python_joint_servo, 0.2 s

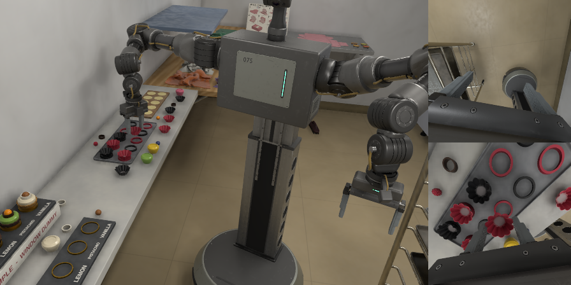R joints 91 104 -108 136 -77 -13 45, 203 -521 922, 1 0 -100, -97 26 -1, 55. L joints -46 132 29 109 -58 19 140, 473 441 1046, 0 0 -100, 0 -100 0, 110. Torso joints 786. Base. Camera 1325 422 1644, -79 -39 -47, -47 88 6
right.servo_j([1.581, 1.823, -1.886, 2.373, -1.350, -0.220, 0.788])
right.gripper.move(0.055)
left.servo_j([-0.797, 2.295, 0.503, 1.900, -1.010, 0.323, 2.450])
left.gripper.move(0.110)
torso.move(0.786)
base.move(0.000, 0.000, 0.000)

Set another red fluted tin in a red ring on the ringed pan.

right.servo_j([1.486, 1.860, -1.858, 2.357, -1.285, -0.240, 0.721])
right.gripper.move(0.047)
left.servo_j([-0.800, 2.297, 0.503, 1.897, -1.009, 0.324, 2.449])
